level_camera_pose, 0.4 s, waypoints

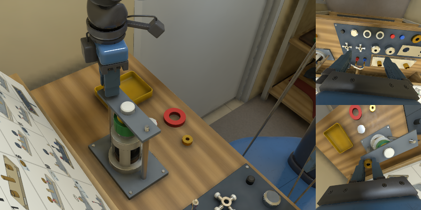R -64 503 514, 0 100 0, 35 0 -94, 23. L 337 519 306, -23 96 -15, 54 0 -84, 94. Base. Camera 703, 5 73 68, 100 -6 0
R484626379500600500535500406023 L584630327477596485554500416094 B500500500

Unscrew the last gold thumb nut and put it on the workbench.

R484626379500600500595500469014
